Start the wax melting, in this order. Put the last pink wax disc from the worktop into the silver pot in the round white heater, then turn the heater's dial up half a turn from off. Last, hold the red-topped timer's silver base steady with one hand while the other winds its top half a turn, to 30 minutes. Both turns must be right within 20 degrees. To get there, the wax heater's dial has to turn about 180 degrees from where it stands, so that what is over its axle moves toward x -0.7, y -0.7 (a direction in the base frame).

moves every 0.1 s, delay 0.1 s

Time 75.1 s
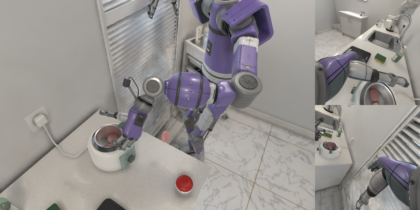C544 R505590482500600500402500478096t515488623i521606624m504606625r487607622e524528562 L462647358434575509493482598067t587514598i521436626m504429625r488443621e567611379

hold
hold
hold
hold
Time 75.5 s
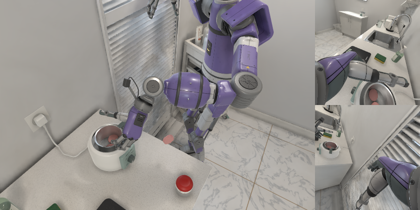C544 R505590482500600500402500478096t515488623i521606624m504606625r487607622e524528562 L462647358434575509493482598067t587514598i521436626m504429625r488443621e567611379

hold
hold
hold
L513498501504497499500
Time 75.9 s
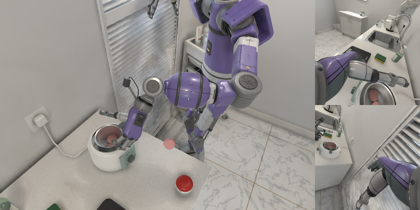C544 R505590482500600500402500478096t515488623i521606624m504606625r487607622e524528562 L462647358434575509493482598067t587514597i521436626m504429625r488443621e567611379

L528495502508494499500e522487493
L546490503511490498500e535479490
L557488504514488498500
L564488504517487497500
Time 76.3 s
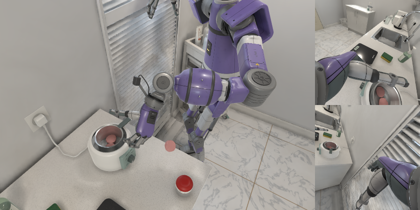C544 R505590482501600500402501478096t515488623i521606624m504606625r487607622e523529562 L479644359434574511480468593067t587514597i521436626m504429625r488443621e580604375

L565487504517486497500
L566489504518485497500
L565494505519485496500
L563507505523483496500
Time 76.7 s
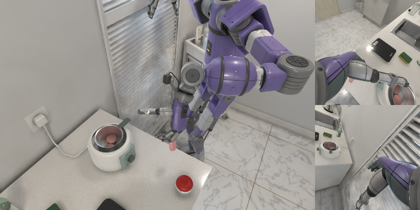C544 R505590482501600500402501478096t515488623i521606624m504606625r487607622e524529562 L505639361434573516461449576067t587514597i521436626m504429625r488442621e602589377

L559522504526480495500e536475513
L552538503528478495500
L542548503527477495500
L525557503526478495500
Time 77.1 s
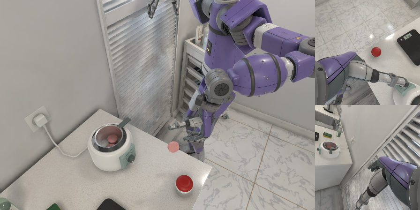C544 R505590482500600500402501478096t515488623i521606624m504606625r487607622e524528562 L526653363432570522440430538067t587514597i521436626m504429625r488442621e613581381

L509557504523481496500
L497548504517486497500
L492534503511491498500
L494518502505495499500
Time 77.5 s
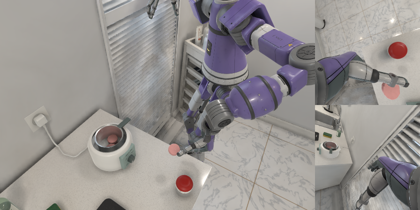C544 R505590482500600500402500478096t515488623i521606624m504606625r487607622e524528562 L527672365430567525432427505067t587514597i521436626m504429625r488442621e606588378

hold
hold
hold
hold
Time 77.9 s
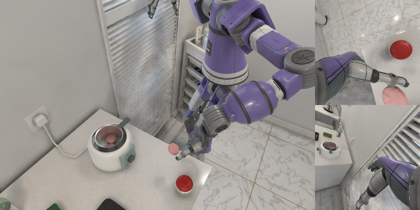C544 R505590482500600500402500478096t515488623i521606624m504606625r487607622e524528562 L526674365430567525432427503067t587514597i521436626m504429625r488442621e605589377

hold
hold
L500500500
L499496492500503500500
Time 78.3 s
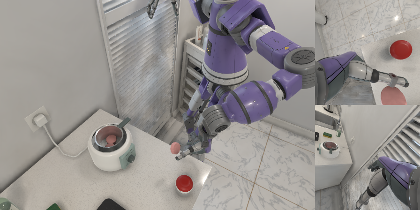C544 R505590482500600500402500478096t515488623i521606624m504606625r487607622e524528562 L526674365430567525432427503067t587514597i521436626m504429625r488442621e605589377

L497490478500508500500
L496485467500512500500
L496483464500513500500
L497487473500510500500
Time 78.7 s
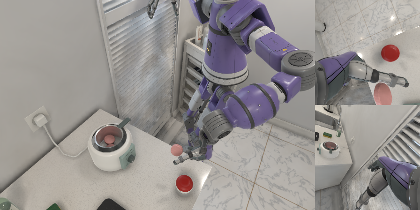C544 R505590482500600500402500478096t515488623i521606624m504606625r487607622e524528562 L525669354434567535433427512067t587514597i521436626m504429625r488442621e601592376

L498493487
hold
L500500500500500500500
hold
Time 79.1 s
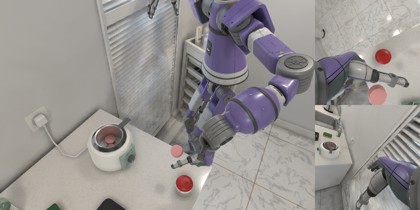C544 R505590482500600500402500478096t515488623i521606624m504606625r487607622e524528562 L525667351436567538433427515067t587515597i521436626m504429625r488442621e599593376

L500501500
hold
hold
hold
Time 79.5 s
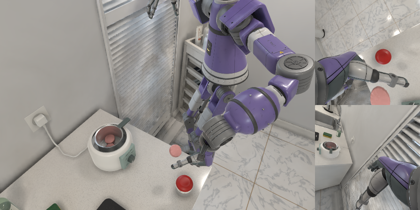C544 R505590482500600500402500478096t515488623i521606624m504606625r487607622e524528562 L525667351436567538433427515067t587514597i521436626m504429625r488442621e599593376

L495493496500502500500
L489486493500503499500
L481488495500502496500
L475495501499501492500
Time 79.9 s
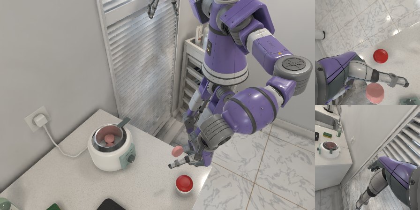C544 R505590482500600500402500478096t515488623i521606624m504606625r487607622e524528562 L521663349438568540432428517067t587514597i521436626m504429625r488442621e595596375

L468499505499501489500
L464499506499501488500
L463499507499501488500
L465499508498502489500
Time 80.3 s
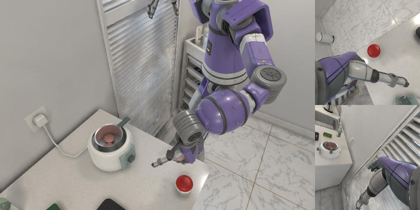C544 R505590482500600500402500478096t515488623i521606624m504606625r487607622e524528562 L508663351451577540422441519067t587514597i521436626m504429625r488442621e576605376

L464498510497504489500e446504512
L465499512495506490500
L464498513492508491500
L465499514490509491500
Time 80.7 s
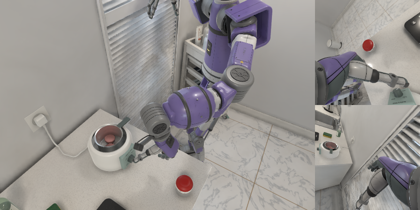C544 R505590482500600500402500478096t515488623i521606624m504606625r487607622e524529562 L495663355465586538416454528067t587514597i521436626m504428625r488442621e555606382

L465498515488509492500
L466496514487507493500
L468491511485504494500
L469487509483502495500
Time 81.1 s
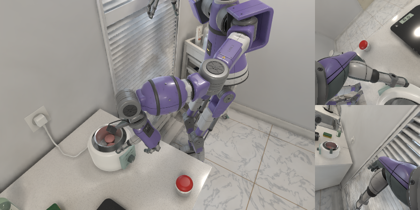C544 R505590482500600500402500478096t515488623i521606624m504606625r487607622e524529562 L482661360478594525415469543067t587514597i521436626m504428625r488442621e539604390

L470487509480504496500
L472489511478507496500
L472492514476512497500
R500500500 L473494516475515497500
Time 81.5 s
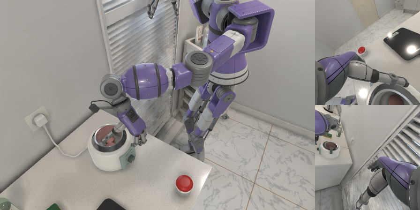C544 R505590482500600500402500478096t515488623i521606624m504606625r487607622e524529562 L471656363484599498419488557067t587514597i521436626m504428625r488442622e530603398

L475496517476517499500
L476497517476517500500e494501507
L478500515478516499500
L477502515478516497500
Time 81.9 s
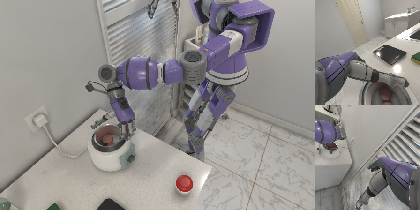C544 R505590482500600500402500478096t515488623i521606624m504606625r487607622e524528562 L461655369481593469435512575067t587514597i521436626m504428625r488441622e527604401

L477509513478514494500
L476514511478513492500
L478518509478511490500
L481520506478510490500
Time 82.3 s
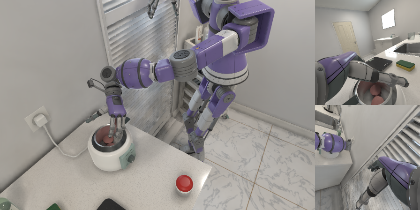C544 R505590482500600500402500478096t515488623i521606624m504606625r487607622e524528562 L451659372483582445453542577067t587514597i521436626m504428625r488441622e519610413

L484520503480509492500
L487520499482509494500
L492516496487508497500
L497512494491506499500
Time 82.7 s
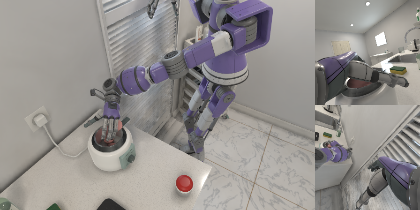C544 R505590482500600500402500478096t515488623i521606624m504606625r487607622e524528562 L446666372482568429467564570067t587514597i521436626m504428625r488442621e515621429

L499507494495503500500
hold
hold
hold
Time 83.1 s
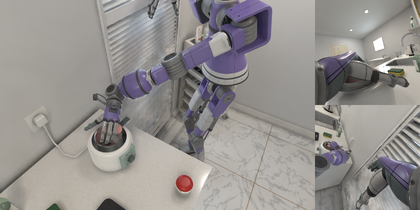C544 R505590482500600500402500478096t515488623i521606624m504606625r487607622e524528562 L445668371480565427469567568067t587514597i521436626m504428625r488442621e515624432

hold
hold
hold
hold
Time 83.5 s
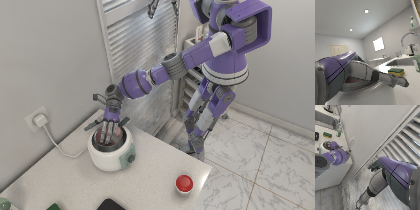C544 R505590482500600500402500478096t515488623i521606624m504606625r487607622e524528562 L445668370480565427469567568067t587514597i521436626m504428625r488442621e515624432

hold
hold
hold
hold
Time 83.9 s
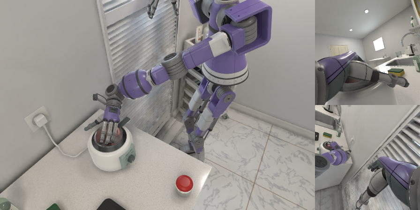C544 R505590482500600500402500478096t515488623i521606624m504606625r487607622e524528562 L445668370480565427469567568067t587514597i521436626m504428625r488442621e515624432

hold
hold
hold
hold
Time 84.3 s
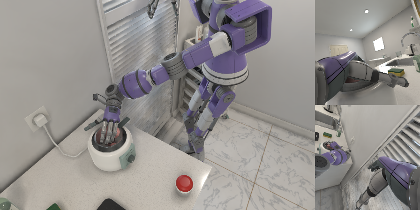C544 R505590482500600500402500478096t515488623i521606624m504606625r487607622e524528562 L445668370480565427469567568067t587514597i521436626m504428625r488442621e515624432

hold
hold
hold
L510491505500495497500
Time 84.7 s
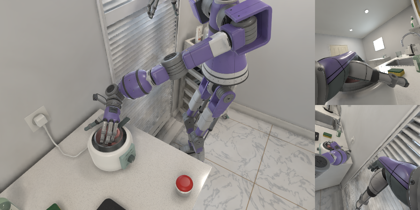C544 R505590482500600500402500478096t515488623i521606624m504606625r487607622e524528562 L445668370480565427469567568067t587514597i521436626m504428625r488442621e515624432

L520482510501492495500
L521478513505495499500e509468451
L518480515509501504500
L514482516512506509500
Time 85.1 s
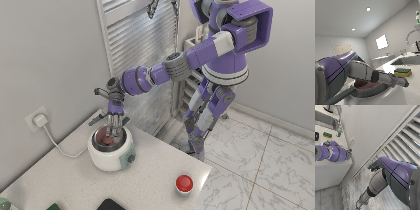C544 R505590482501600500402501478096t515488623i521606624m504606625r487607622e524529562 L453660376484569430466563570067t587514597i521436626m504428625r488442621e519613415

L508483517517513514500
L504484517522519517500
L500488515528525516500
L496495510532529511500e551483455
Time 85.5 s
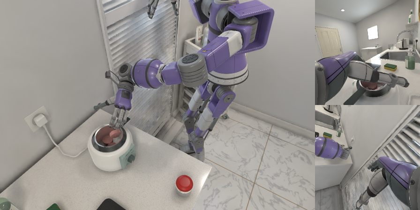C544 R505590482501600500402501478096t515488623i521606624m504606625r487607622e524529562 L454655384454579460476533592067t587514597i521436626m504428625r488442621e534605395

L491505501532526503500e541487468
L488514493531521497500
L488521491530516501500
L489519492530511507500
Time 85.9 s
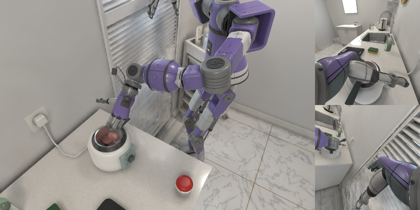C544 R505590482501600500402501478096t515488623i521606624m504606625r487607622e524529562 L449660385448584512505490599067t587514597i521436626m504429625r488442621e547602385

L494516489529504501500
L495512485528500493500
L496506490519500492500
L498503497
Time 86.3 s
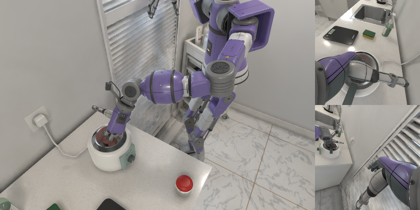C544 R505590482500600500402500478096t515488623i521606624m504606625r487607622e524528562 L447664382451576542507455589067t587514597i521436626m504429625r488443621e547604385

hold
hold
hold
hold
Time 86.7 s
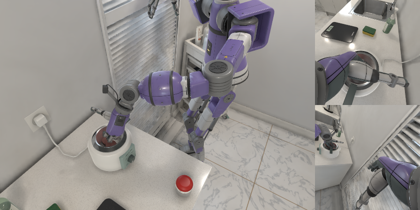C544 R505590482500600500402500478096t515488623i521606624m504606625r487607622e524528562 L447664381452576543507454589067t587514597i521436626m504429625r488442621e547604385

hold
hold
hold
hold
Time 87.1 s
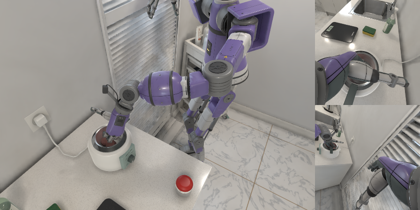C544 R505590482500600500402500478096t515488623i521606624m504606625r487607622e524529562 L447665381452577543507454589067t587514597i521436626m504429625r488442621e547604385

hold
hold
hold
hold
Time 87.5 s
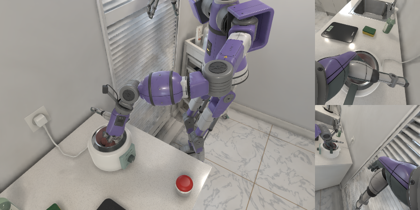C544 R505590482500600500402500478096t515488623i521606624m504606625r487607622e524529562 L447665381452577543507455589067t587514597i521436626m504429625r488442621e547604385

hold
hold
hold
hold
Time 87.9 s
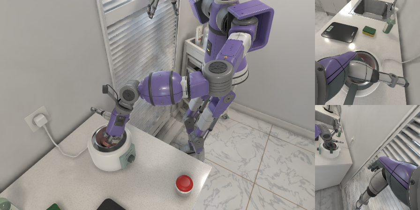C544 R505590482500600500402500478096t515488623i521606624m504606625r487607622e524529562 L447665381452577543507454589067t587514597i521436626m504429625r488442621e547604385

hold
hold
hold
hold
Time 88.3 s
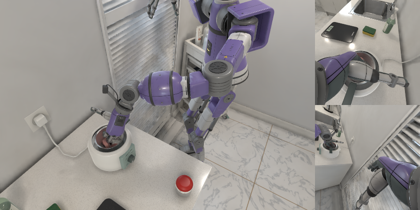C544 R505590482500600500402500478096t515488623i521606624m504606625r487607622e524529562 L447665381452577543507454589067t587514597i521436626m504429625r488442621e547604385

hold
hold
hold
hold
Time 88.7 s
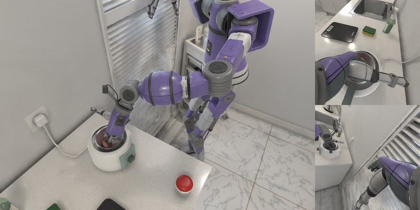C544 R505590482500600500402500478096t515488623i521606624m504606625r487607622e524529562 L447665381452576543507454589067t587514597i521436626m504429625r488442621e547604385

hold
hold
L499496500
L498494500
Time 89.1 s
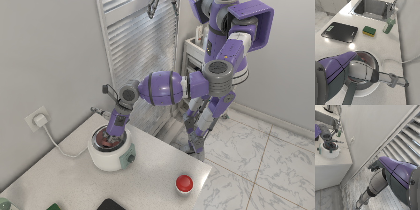C544 R505590482500600500402500478096t515488623i521606624m504606625r487607622e524529562 L447664381452577543507455589067t587514597i521436626m504429625r488442621e547604385

L498495500
hold
hold
hold
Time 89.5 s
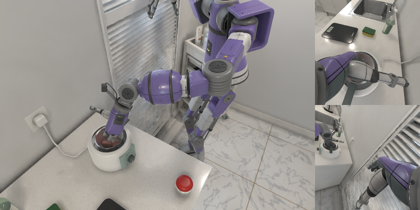C544 R505590482500600500402500478096t515488623i521606624m504606625r487607622e524529562 L447663381452577543507454589067t587514597i521436626m504429625r488442621e546604386

hold
hold
hold
hold
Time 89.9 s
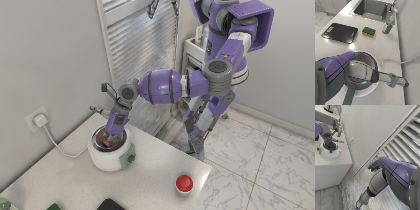C544 R505590482500600500402500478096t515488623i521606624m504606625r487607622e524529562 L447663381452577543507454589067t587514597i521436626m504429625r488442621e546604386

hold
hold
hold
hold
